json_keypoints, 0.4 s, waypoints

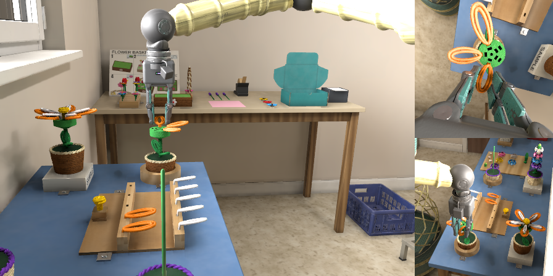R 751 -385 159, 0 -3 -100, 97 23 0, 29. Camera 516 585 377, 10 -96 -27, -99 -11 2
{"arm": {"points": [750.8, -381.3, 278.7, 727.6, -390.0, 158.8, 774.9, -379.1, 158.7]}}

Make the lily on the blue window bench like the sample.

{"arm": {"points": [750.6, -381.3, 276.7, 734.8, -388.5, 156.8, 767.7, -380.6, 156.7]}}
